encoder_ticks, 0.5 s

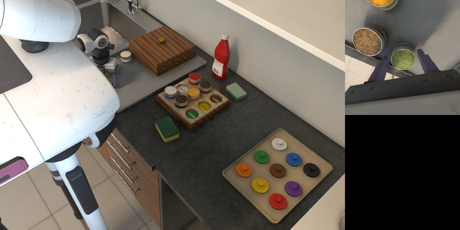R joints -116 91 93 115 90 87 136, 469 379 39, -1 -1 -100, 71 -71 0, 68. Torso joints 636. Base. Camera 52 -574 951, 43 51 -75, 77 -63 1
723,3083,3103,3360,3072,3043,3598,68,636,0,0,2048

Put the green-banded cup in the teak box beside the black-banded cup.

723,3080,3107,3359,3075,3040,3598,40,636,0,0,2048
